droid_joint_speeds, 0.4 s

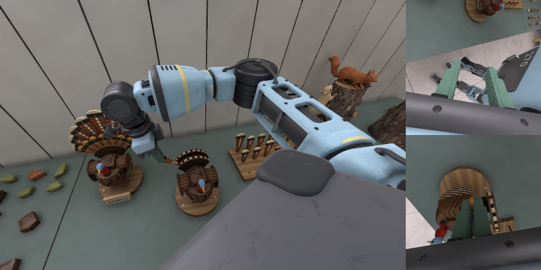R joints 116 29 -95 97 95 -101 3, 473 -155 209, -10 -21 -97, 91 -42 0, 5. L joints 79 73 -21 123 -47 90 13, 329 257 410, 0 -70 -71, -72 -49 48, 37. Torso joints 458. Base. Head -40 42. Camera 146 -54 582, 57 -48 -66, -64 -77 0

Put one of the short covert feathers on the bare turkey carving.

[-0.01, 0.05, 0.00, 0.06, -0.02, 0.03, 0.01, 1.00, 0.00, 0.00, 0.00, 0.00, 0.00, 0.00, 0.01, 0.66, 0.000, 0.000, 0.000, 0.000, 0.00, 0.00]
